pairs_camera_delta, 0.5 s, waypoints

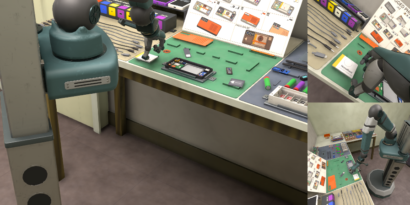R -4 -167 1715, -11 81 58, 60 -41 69, 34, tips 15 13 110, 15 81 111, 6 44 74. Base. Camera 767, 0 -86 -51

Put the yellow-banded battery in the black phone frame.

position x=-26 y=-2 z=+32 rotation rx=+0.1 ry=-3.3 rz=-1.9 thumb thumb_x=+0 thumb_y=+0 thumb_z=+0 index index_x=-1 index_y=+0 index_z=+0 middle middle_x=+0 middle_y=+0 middle_z=+0 | base forward=+0 left=+0 turn_left=+0.0
